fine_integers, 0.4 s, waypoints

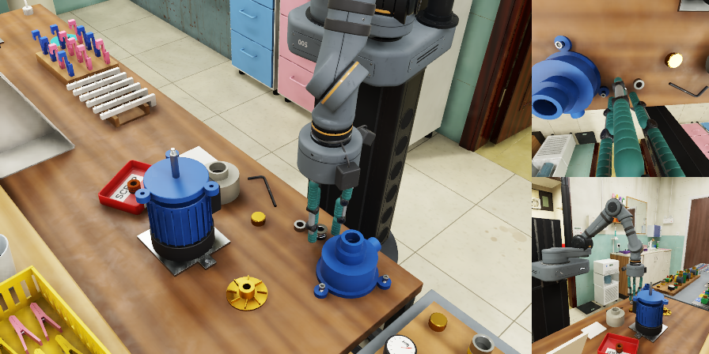R 443 251 24, 1 0 -100, 56 -83 0, 38. Base. Camera 1048 639 732, -58 -50 -64, -66 75 1
44349,25143,2423,30029,9184,160,3756,0,0,0

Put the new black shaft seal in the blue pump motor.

44329,25107,2052,30032,9189,199,1761,0,-10,0
